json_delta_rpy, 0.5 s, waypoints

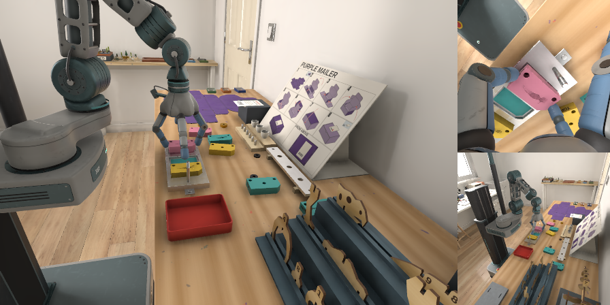R 396 92 845, 0 0 -100, 100 2 0, 77, tips 0 -45 157, 128 0 134, 0 50 158, -126 0 136. Base. Camera 357 -639 1186, 23 86 -46, 97 -23 5

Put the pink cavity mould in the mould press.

{"arm": {"position": {"x": -0.2, "y": -0.5, "z": -9.8}, "grip": 0.39, "thumb": {"thumb_x": 0.0, "thumb_y": 12.0, "thumb_z": -2.8}, "index": {"index_x": 0.3, "index_y": 0.0, "index_z": -0.3}, "middle": {"middle_x": 0.0, "middle_y": -16.8, "middle_z": -3.2}, "ring": {"ring_x": 0.2, "ring_y": 0.0, "ring_z": -0.7}}}
